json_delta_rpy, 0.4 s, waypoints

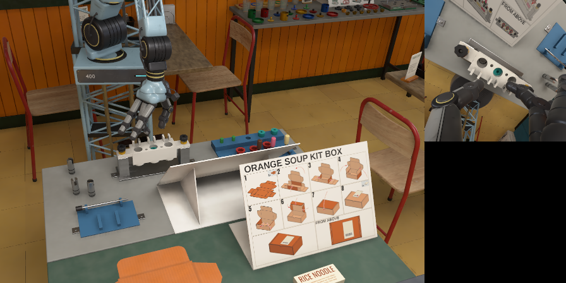R 486 198 974, 9 -5 -99, 70 -71 10, 45, tips 0 -35 176, 30 124 157, 0 33 178, -30 122 159. Base. Camera 1815 248 1786, -83 10 -55, 9 99 3

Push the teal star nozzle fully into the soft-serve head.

{"arm": {"position": {"x": -6.6, "y": -4.3, "z": -2.1}, "rotation": {"roll": -0.8, "pitch": -2.7, "yaw": 16.9}, "grip": 0.29, "thumb": {"thumb_x": 0.0, "thumb_y": 0.3, "thumb_z": 0.0}, "index": {"index_x": 0.0, "index_y": 0.1, "index_z": -0.1}, "middle": {"middle_x": 0.0, "middle_y": 0.1, "middle_z": -0.1}, "ring": {"ring_x": 0.0, "ring_y": 3.2, "ring_z": -3.2}}, "base": {"forward": 0.1, "left": 0.0, "turn_left": 0.0}}
